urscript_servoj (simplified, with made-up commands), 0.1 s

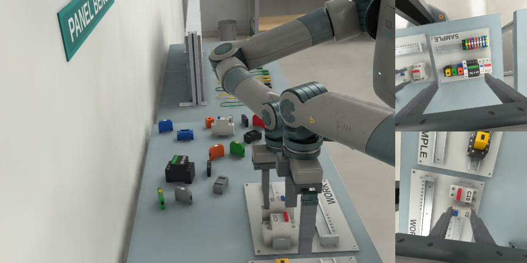R joints 72 15 -96 116 -110 89 21, 432 19 102, -1 -1 -100, 99 -15 0, 48. L joints 96 56 -100 127 89 -84 60, 484 277 246, 0 0 -100, 17 98 0, 128. Torso joints 855. Base. Camera 766 928 834, -13 -87 -47, -98 18 -6
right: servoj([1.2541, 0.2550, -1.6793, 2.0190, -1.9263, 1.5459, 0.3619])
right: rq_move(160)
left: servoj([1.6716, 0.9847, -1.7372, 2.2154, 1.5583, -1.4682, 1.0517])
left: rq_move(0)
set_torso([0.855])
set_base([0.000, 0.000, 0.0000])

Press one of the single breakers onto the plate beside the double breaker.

right: servoj([1.2376, 0.2412, -1.6827, 2.0005, -1.9460, 1.5384, 0.3867])
right: rq_move(181)
left: servoj([1.6715, 0.9831, -1.7371, 2.2160, 1.5583, -1.4680, 1.0537])
set_base([0.000, 0.000, -0.0002])
